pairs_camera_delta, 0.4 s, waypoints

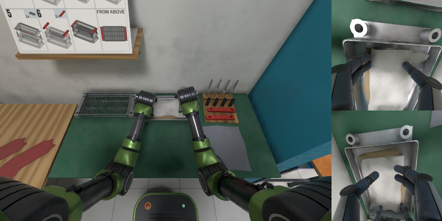R 94 -24 878, 0 45 89, -1 89 -45, 33, tips 0 -26 146, 12 24 147, -12 24 147. L -89 -5 914, 0 48 88, 1 -88 48, 69, tips 0 44 145, 12 -43 146, -12 -43 147. Base. Head 0 55. Camera 1573, 0 -57 -82

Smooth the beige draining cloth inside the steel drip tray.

R: position x=+0 y=+0 z=+0 grip=+1 thumb thumb_x=+0 thumb_y=+0 thumb_z=+0 index index_x=+0 index_y=+0 index_z=+0 middle middle_x=+0 middle_y=+1 middle_z=+0 | L: position x=+0 y=-1 z=+3 rotation rx=-0.4 ry=+0.0 rz=+0.0 grip=+18 thumb thumb_x=+0 thumb_y=+12 thumb_z=+0 index index_x=+0 index_y=-15 index_z=+0 middle middle_x=+0 middle_y=-13 middle_z=+0
